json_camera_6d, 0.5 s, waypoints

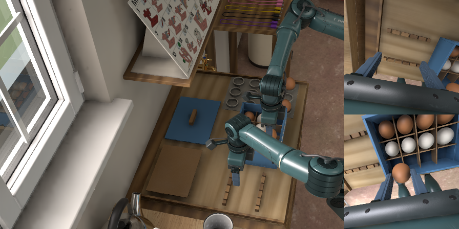R 330 55 1679, 12 69 72, 29 -72 63, 39. L 214 178 1587, 11 69 72, 28 -71 64, 86. Base. Camera 1428, -11 -68 -72
{"right": {"position": [0.330, 0.055, 1.679], "rotation": [-0.949, -0.131, 0.285, 0.290, -0.717, 0.634], "gripper": 0.039}, "left": {"position": [0.214, 0.178, 1.587], "rotation": [-0.952, -0.131, 0.276, 0.283, -0.714, 0.640], "gripper": 0.086}, "base": [0.000, 0.000, 0.000]}

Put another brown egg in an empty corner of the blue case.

{"right": {"position": [0.329, 0.066, 1.669], "rotation": [-0.950, -0.131, 0.284, 0.290, -0.714, 0.638], "gripper": 0.038}, "left": {"position": [0.214, 0.178, 1.587], "rotation": [-0.952, -0.130, 0.276, 0.283, -0.715, 0.640], "gripper": 0.086}, "base": [0.000, 0.000, 0.000]}
